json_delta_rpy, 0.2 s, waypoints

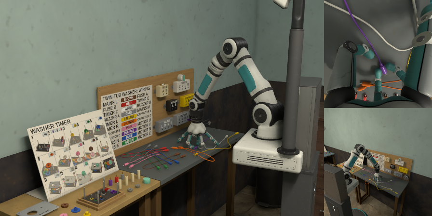R 488 -219 3, 1 -7 -100, -19 98 -7, 39, tips 0 -28 133, 113 -36 129, 16 22 133, -16 22 133, -113 -36 129. Base. Camera -268 1811 721, 42 -88 -22, -90 -43 0

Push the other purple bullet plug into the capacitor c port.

{"arm": {"position": {"x": -0.1, "y": -0.4, "z": -3.7}, "rotation": {"roll": 0.0, "pitch": -0.1, "yaw": 0.0}, "thumb": {"thumb_x": 0.0, "thumb_y": -0.5, "thumb_z": -0.4}, "index": {"index_x": 0.5, "index_y": -0.7, "index_z": -0.2}, "middle": {"middle_x": 0.1, "middle_y": -0.3, "middle_z": -0.3}, "ring": {"ring_x": -0.7, "ring_y": 0.6, "ring_z": 0.3}, "little": {"little_x": -0.1, "little_y": 0.1, "little_z": -0.1}}}
